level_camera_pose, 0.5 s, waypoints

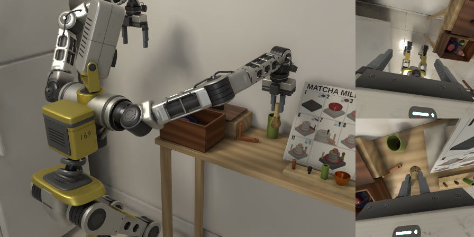R 368 559 1329, 8 99 11, 81 0 -59, 19. L -186 375 1628, 0 100 0, 77 0 -63, 110. Base. Camera 733, 0 41 91, 100 1 0
R592640582508599511581500441019 L454594657500600500577500437110 B500500500

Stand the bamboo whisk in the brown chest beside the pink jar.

R571628590508599511581500441009
